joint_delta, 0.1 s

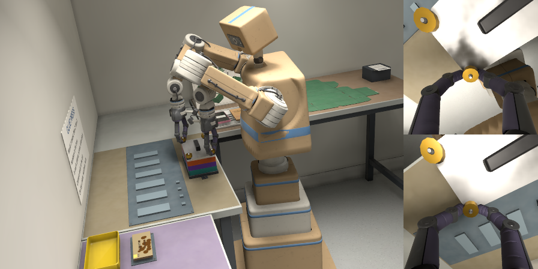R joints 123 -3 -108 91 -70 29 116, 372 -47 96, 1 0 -100, 37 93 0, 17, tips 0 -17 145, 0 17 146. L joints 133 8 -104 131 -58 24 -78, 248 103 96, -1 0 -100, -39 -92 0, 18, tips 0 17 145, 0 -17 146. Torso joints 394. Base. Camera 198 1623 810, 5 -92 -39, -99 0 -12

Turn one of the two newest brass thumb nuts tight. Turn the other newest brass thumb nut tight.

R504495494499507505540485t500526487i500462477 L501500497498499497459485t500475487i500537478 B500500500
